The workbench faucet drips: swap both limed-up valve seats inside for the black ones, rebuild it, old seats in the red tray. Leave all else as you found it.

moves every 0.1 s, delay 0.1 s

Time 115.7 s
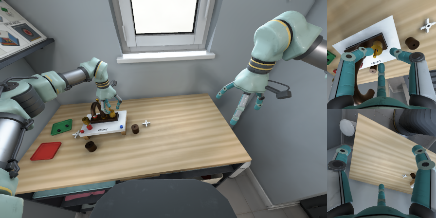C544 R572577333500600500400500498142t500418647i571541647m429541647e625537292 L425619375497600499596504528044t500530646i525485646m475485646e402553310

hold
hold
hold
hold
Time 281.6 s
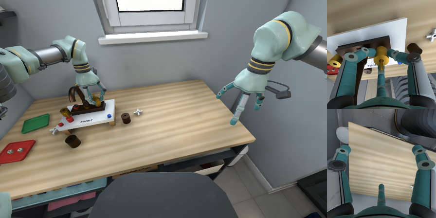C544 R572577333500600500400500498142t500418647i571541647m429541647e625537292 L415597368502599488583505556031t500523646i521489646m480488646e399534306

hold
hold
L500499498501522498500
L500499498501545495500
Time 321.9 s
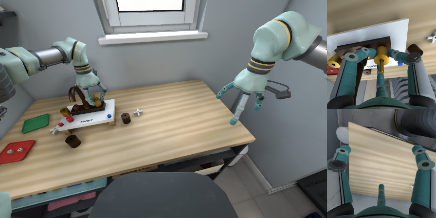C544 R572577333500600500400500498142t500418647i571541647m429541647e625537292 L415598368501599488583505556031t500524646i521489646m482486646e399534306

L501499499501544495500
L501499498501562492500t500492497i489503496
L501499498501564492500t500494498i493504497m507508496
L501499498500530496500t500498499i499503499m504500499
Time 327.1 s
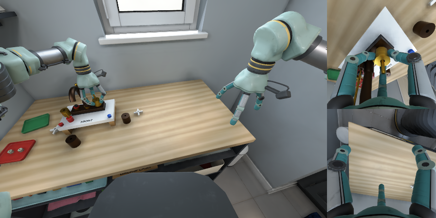C544 R572577333500600500400500498142t500418647i571541647m429541647e625537292 L414599369501599488600498499028t500523645i514484644m479493645e400533306

L502500498500505499500
L501499499500500500500t499474486i483535479m538508477
Lt499474486i483536479m538507477
L501499499t499473486i483537479
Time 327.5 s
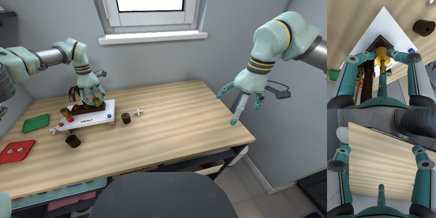C544 R572577333500600500400500498142t500418647i571541647m429541647e625537292 L414599369501599488600498497028t500524646i514484644m479493645e400533306

Lt499473485m538506477
L501499499t499473485i483537478
L501499499500501500500t498473485m538506477
L501499499500498500500t498473485i484538477m538506477
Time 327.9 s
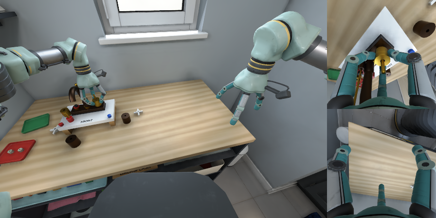C544 R572577333500600500400500498142t500418647i571541647m429541647e625537292 L414599369501599488600499499028t500524646i514485645m480492645e400533306

L501499499500495500500t499478489i481530481m532507482
L501498499500495500500t499491496i494513495m512503495
L501497499500496500500t500501500i500499500m499500500
Lt500502500i501499500m498500500
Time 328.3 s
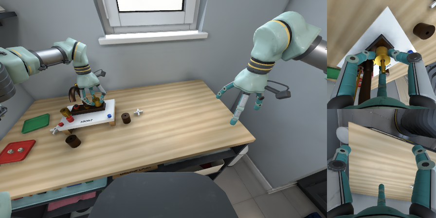C544 R572577333500600500400500498142t500418647i571541647m429541647e625537292 L414599369501599488600499504030t500525646i515485645m480492646e400533306

L501497499500498500500t500503500i502499500m498499500
Lt500503500i503499500m498499500
Lt500504500i509499501m495495500
L500499498500499500500i510500501m495494500
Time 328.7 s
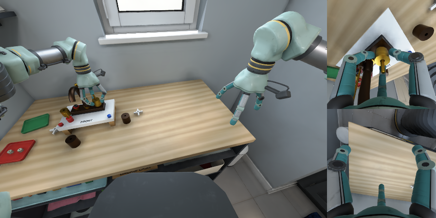C544 R572577333500600500400500498142t500418647i571541647m429541647e625537292 L415598368501599488600499506039t500529646i519482645m475489646e400533306

L500499498500497500500i508501501m497495500
L500498498500491501500t500501501
L500495498500483502500i502501501
L500493498500477503500i501501500
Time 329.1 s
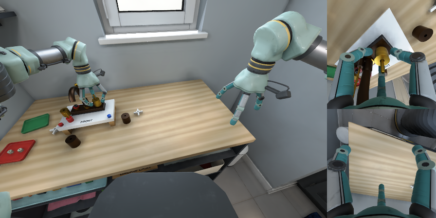C544 R572577333500600500400500498142t500418647i571541647m429541647e625537292 L415598368501599488599500513047t500531647i527483646m472484646e400533306

L500491498500474503500
L500484498500479503500
L501476498t500503500i502499500m498499501
L508465496501494501500
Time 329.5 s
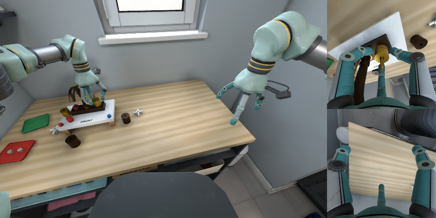C544 R572577333500600500400500498142t500418647i571541647m429541647e625537292 L415595368501599488593503536048t500532647i527484646m472484646e400531305

L519460493502498501500
L533471489503499501500m499499500
L544488486504499501500
L549512484504500502500
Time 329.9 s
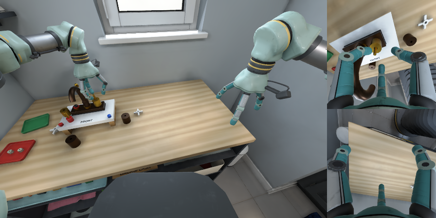C544 R572577333500600500400500498142t500418647i571541647m429541647e625537292 L420586367501600490593503538052t500534647i529483646m471483647e401526304

L549530484504500502500
L548542485504500501500
L547546485504499501500
L545547485504499501500
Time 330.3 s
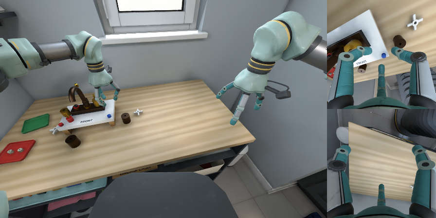C544 R572577333500600500400500498142t500418647i571541647m429541647e625537292 L435594363498600494592504538052t500534647i529483646m470483647e400528305

L543545486504499501500
L537537488
L529528490503500500500
L518517493
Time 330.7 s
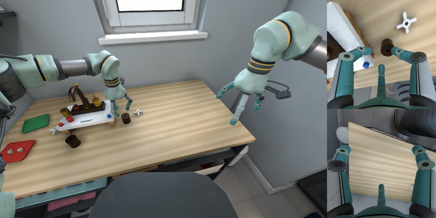C544 R572577333500600500400500498142t500418647i571541647m429541647e625537292 L448607359497600498592504539052t500534647i529483646m470483647e402535308

hold
hold
hold
hold
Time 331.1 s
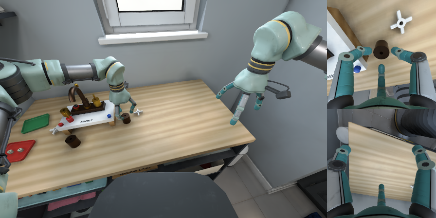C544 R572577333500600500400500498142t500418647i571541647m429541647e625537292 L451611358497600499592503539052t500534647i529483646m470483647e403538309

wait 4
L499499499
hold
hold
L498506499
L498513500
L498518500
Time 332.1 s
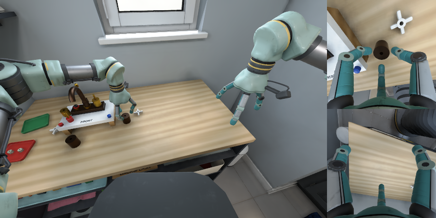C544 R572577333500600500400500498142t500418647i571541647m429541647e625537292 L451612358497600499592503539052t500534647i529483646m470483647e403539310

L499519499t500495500i497502500m504502500
L499513499t500494500i496502500m505503500
L500508499500501500500t500494500i496502500m505503500
L500502499t500496500i496502500m505503500
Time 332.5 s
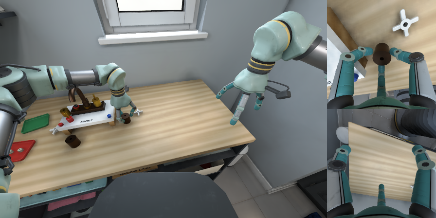C544 R572577333500600500400500498142t500418647i571541647m429541647e625537292 L450617358497600499592503539044t500529647i526485646m474485647e403541310

L500500499500502500500t500497499i497502499m504502499
Lt500493497i492505497m510506496
L499498499t500491496i489507495m512507494
L495489500500501500500m511507495
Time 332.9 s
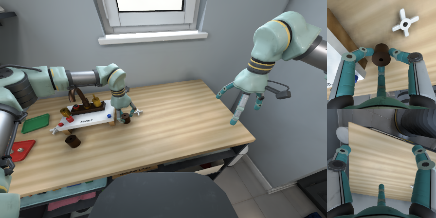C544 R572577333500600500400500498142t500418647i571541647m429541647e625537292 L450618359497600499593503537039t500527646i524486646m476486646e404542310

L490477501t500491497i488506495m512507495
L482460504t500489496i486507494m513508494
L476447505500500500500t500488496i485508494m515509494
L468439507m515509493
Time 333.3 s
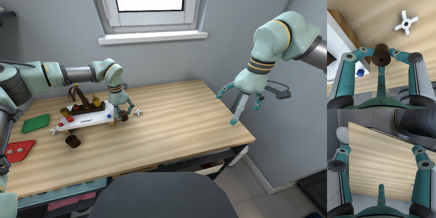C544 R572577333500600500400500498142t500418647i571541647m429541647e625537292 L446609360497600499593503537038t500527646i524486646m476486646e402537308

L462437509500499500500
L457438510
L453440511
L451441512500499500500
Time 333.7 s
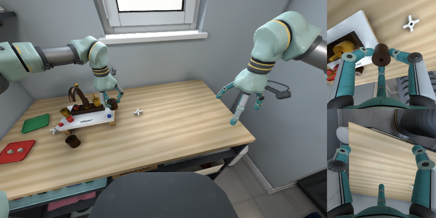C544 R572577333500600500400500498142t500418647i571541647m429541647e625537292 L434591363497600499593503537038t500526646i524487646m476486646e399527303

L450445512
L451460512500498500500
L454479511
L466502508
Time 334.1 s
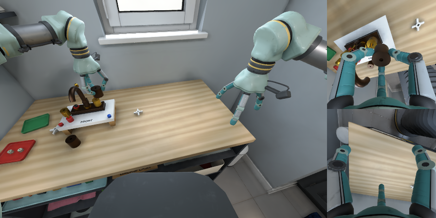C544 R572577333500600500400500498142t500418647i571541647m429541647e625537292 L421578367497600499592503538038t500526646i524487646m476486646e398521301

L479518504
L491524501500500501500
L497522499
L500514499
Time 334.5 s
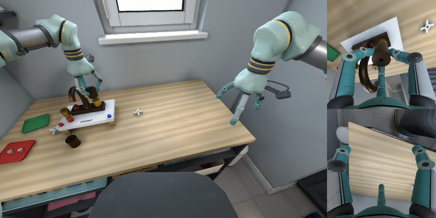C544 R572577333500600500400500498142t500418647i571541647m429541647e625537292 L415583368497600499592503539038t500526646i524487646m476486646e397523300

hold
hold
hold
Li485507494
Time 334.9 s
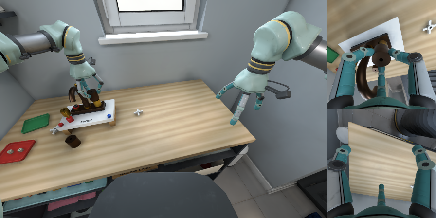C544 R572577333500600500400500498142t500418647i571541647m429541647e625537292 L415586368497600499592504539038t500526646i524486646m476486646e396525301

hold
hold
hold
hold
L501498498
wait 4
L500501498
L501503498
L501505498
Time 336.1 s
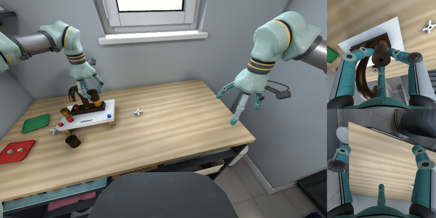C544 R572577333500600500400500498142t500418647i571541647m429541647e625537292 L415586368497600499592504539038t500526646i524486646m476487646e396525301

L501506498501500499500
L500507498
L500507498
L500507498
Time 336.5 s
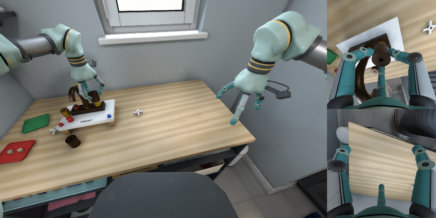C544 R572577333500600500400500498142t500418647i571541647m429541647e625537292 L415588368497600499592503539038t500526646i524486646m476487646e395526301

L501507499500500499500
L501506499
L501506499
L500506498
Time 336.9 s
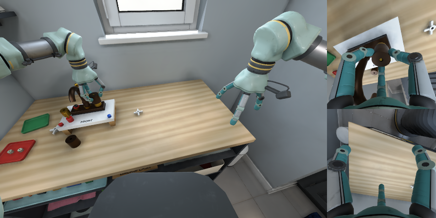C544 R572577333500600500400500498142t500418647i571541647m429541647e625537292 L415591368498600499592502539038t500526646i524486646m476487646e395528301

L500507498
L500507498
L500507499
L501507499
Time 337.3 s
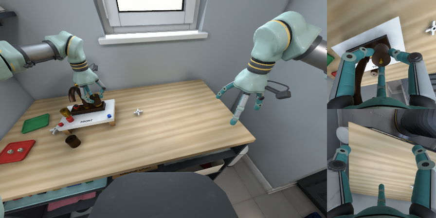C544 R572577333500600500400500498142t500418647i571541647m429541647e625537292 L415593368498600499592502539038t500526646i524486646m476486646e394529301

L501507499
L500506498
L500505498
hold
